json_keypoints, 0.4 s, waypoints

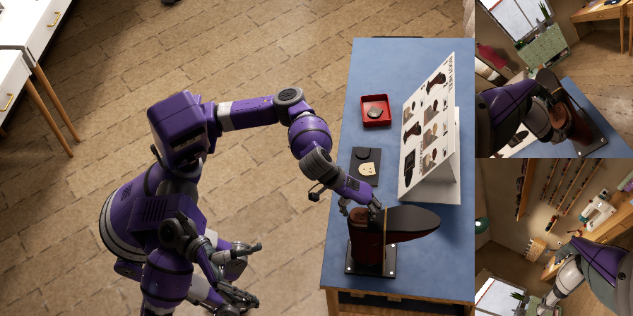R 379 -430 553, 100 0 7, 1 -99 -11, 96, tips 15 -12 123, 21 106 124, 4 106 125, -13 107 122. L 585 -79 251, 0 -1 -100, -100 8 0, 54, tips 15 -12 125, 24 -81 125, 6 -81 125, -10 -40 66. Base. Camera 627 -1033 1711, -22 60 -77, 98 13 -17
{"right": {"points": [259.2, -429.6, 544.7, 378.5, -372.0, 559.1, 379.3, -487.3, 546.5], "thumb": [14.9, -12.0, 123.1], "index": [21.1, 105.6, 124.2], "middle": [3.9, 106.3, 125.3], "ring": [-12.6, 106.7, 121.6]}, "left": {"points": [584.5, -78.2, 370.5, 548.1, -75.8, 250.5, 621.4, -81.9, 250.6], "thumb": [15.2, -12.2, 124.5], "index": [23.5, -80.9, 125.2], "middle": [6.4, -80.7, 125.4], "ring": [-10.0, -40.2, 66.2]}, "base": [0.0, 0.0, 0.000]}

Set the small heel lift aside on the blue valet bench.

{"right": {"points": [259.3, -429.4, 544.7, 378.6, -371.7, 559.0, 379.4, -487.0, 546.5]}, "left": {"points": [584.3, -79.3, 370.7, 558.9, -76.9, 250.6, 610.7, -80.7, 250.8], "thumb": [16.2, -35.6, 120.5], "index": [22.6, -67.6, 123.5], "middle": [6.4, -67.4, 122.5], "ring": [-10.0, -40.3, 63.2]}, "base": [0.0, 0.1, 0.000]}
